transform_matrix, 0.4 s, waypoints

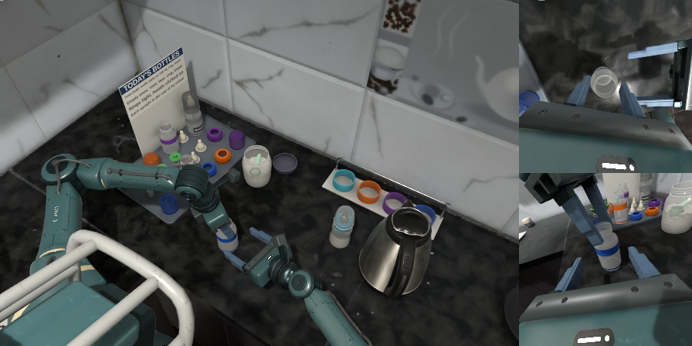R 432 169 81, -1 97 -26, 100 0 0, 80. L 433 229 107, 25 -10 -96, -36 -93 0, 52. Base. Camera 88 -248 998, 45 45 -77, 69 -72 -2
right matrix: 0.000 1.000 -0.005 0.432 0.262 0.005 0.965 0.169 0.965 -0.001 -0.262 0.081; gripper: 0.080
left matrix: 0.900 -0.357 0.250 0.433 -0.344 -0.934 -0.097 0.229 0.268 0.001 -0.963 0.107; gripper: 0.052
base: 0.000 0.000 0.000

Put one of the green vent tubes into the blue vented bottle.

right matrix: 0.000 1.000 -0.005 0.433 0.262 0.005 0.965 0.170 0.965 -0.001 -0.262 0.081
left matrix: 0.903 -0.353 0.245 0.430 -0.341 -0.935 -0.093 0.233 0.262 0.001 -0.965 0.132; gripper: 0.044
